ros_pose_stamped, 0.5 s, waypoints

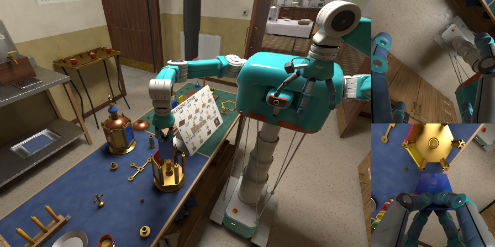R 569 -341 1144, 0 -1 -100, 17 98 -1, 3, tips 0 -8 123, 8 0 122, 0 8 123, -9 0 122. L 414 67 1359, 0 0 -100, 0 -100 0, 126, tips 0 73 123, 73 0 123, 0 -73 123, -73 0 123. Base. Camera 1019 20 1645, -69 -41 -60, -51 86 -1
right_pose: {position: {x: 0.5689, y: -0.3415, z: 1.1436}, orientation: {x: 0.087, y: 0.996, z: -0.004, w: 0.000}}
right_gripper: {position: 0.0032}
right_thumb: {thumb_x: 0.0000, thumb_y: -0.0082, thumb_z: 0.1226}
right_index: {index_x: 0.0083, index_y: 0.0000, index_z: 0.1224}
right_middle: {middle_x: 0.0000, middle_y: 0.0084, middle_z: 0.1226}
right_ring: {ring_x: -0.0086, ring_y: 0.0000, ring_z: 0.1224}
left_pose: {position: {x: 0.4142, y: 0.0670, z: 1.3585}, orientation: {x: 1.000, y: 0.000, z: -0.001, w: 0.001}}
left_gripper: {position: 0.1261}
left_thumb: {thumb_x: 0.0000, thumb_y: 0.0727, thumb_z: 0.1231}
left_index: {index_x: 0.0728, index_y: 0.0000, index_z: 0.1231}
left_middle: {middle_x: 0.0000, middle_y: -0.0728, middle_z: 0.1231}
left_ring: {ring_x: -0.0728, ring_y: 0.0000, ring_z: 0.1231}
base: {forward: 0.0000, left: 0.0000, turn_left: 0.000}

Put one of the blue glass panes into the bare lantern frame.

right_pose: {position: {x: 0.5712, y: -0.3401, z: 1.1003}, orientation: {x: 0.087, y: 0.996, z: -0.007, w: 0.005}}
right_gripper: {position: 0.0000}
right_thumb: {thumb_x: 0.0000, thumb_y: 0.0045, thumb_z: 0.1155}
right_index: {index_x: -0.0085, index_y: 0.0000, index_z: 0.1117}
right_middle: {middle_x: -0.0020, middle_y: -0.0106, middle_z: 0.1097}
right_ring: {ring_x: 0.0095, ring_y: 0.0000, ring_z: 0.1112}
left_pose: {position: {x: 0.4142, y: 0.0671, z: 1.3585}, orientation: {x: 1.000, y: 0.000, z: -0.001, w: 0.001}}
